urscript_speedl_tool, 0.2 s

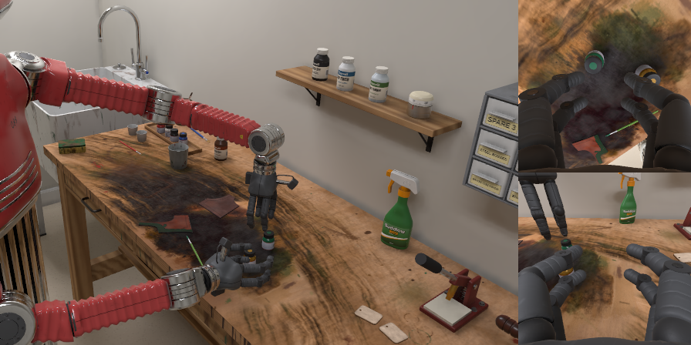R 35 770 1075, 68 17 72, 73 0 -69, 53, tips 18 -34 146, 18 35 147, -18 34 147, -18 -34 147. L 47 775 1272, 0 100 -1, -26 -1 -96, 47, tips 18 31 146, 18 -32 146, -18 -30 146, -18 31 147. Camera 874, 2 45 89, 100 -5 0

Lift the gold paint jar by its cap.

speedl(in_tool([0.000, 0.000, 0.000, 0.00, 0.00, 0.00]), a=5) # right
rq_move(149) # right
set_thumb([0.000, 0.000, 0.000]) # right
set_index([0.000, 0.000, 0.000]) # right
set_middle([0.000, 0.000, 0.000]) # right
set_ring([0.000, 0.000, 0.000]) # right
speedl(in_tool([-0.044, 0.168, -0.002, 0.00, 0.00, 0.00]), a=5) # left
rq_move(160) # left
set_thumb([0.000, 0.000, 0.000]) # left
set_index([0.000, 0.000, 0.000]) # left
set_middle([0.000, 0.000, 0.000]) # left
set_ring([0.000, 0.000, 0.000]) # left
